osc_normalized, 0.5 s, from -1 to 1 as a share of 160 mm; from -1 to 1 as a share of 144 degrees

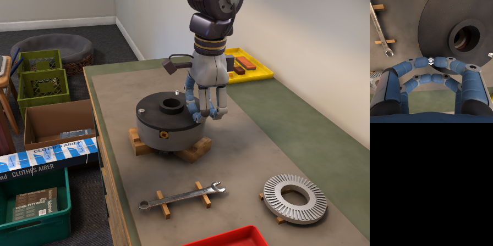R 874 149 108, -1 0 -100, 5 100 0, 8, tips 19 -12 131, 18 12 131, -18 7 130, -18 -7 130. Base. Camera 617 -377 483, 31 77 -56, 94 -35 4

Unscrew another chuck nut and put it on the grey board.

[-0.063, -0.087, 0.001, -0.003, 0.002, -0.406, 0.72, 0.000, -0.027, -0.001, 0.000, 0.025, 0.000, 0.000, 0.036, 0.003, 0.000, -0.037, 0.004, 0.000, 0.000, 0.000]
